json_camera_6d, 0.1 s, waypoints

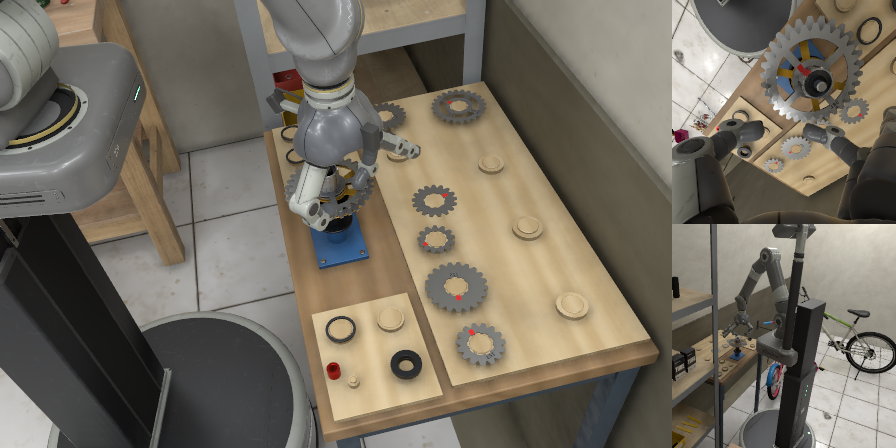R 12 -32 881, 10 68 73, 62 -62 49, 47, tips 0 -36 158, 30 125 157, 0 34 160, -30 125 157. Base. Camera 1567, -11 -68 -73
{"arm": {"position": [0.012, -0.032, 0.881], "rotation": [-0.781, -0.397, 0.483, 0.616, -0.618, 0.488], "gripper": 0.047, "thumb": [0.000, -0.036, 0.158], "index": [0.030, 0.125, 0.157], "middle": [0.000, 0.034, 0.160], "ring": [-0.030, 0.125, 0.157]}, "base": [0.000, 0.000, 0.000]}

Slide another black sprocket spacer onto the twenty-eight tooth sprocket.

{"arm": {"position": [0.007, 0.068, 0.856], "rotation": [-0.705, -0.461, 0.539, 0.700, -0.574, 0.425], "gripper": 0.046, "thumb": [0.000, -0.036, 0.158], "index": [0.030, 0.125, 0.157], "middle": [0.000, 0.034, 0.160], "ring": [-0.030, 0.124, 0.158]}, "base": [0.001, 0.000, 0.000]}
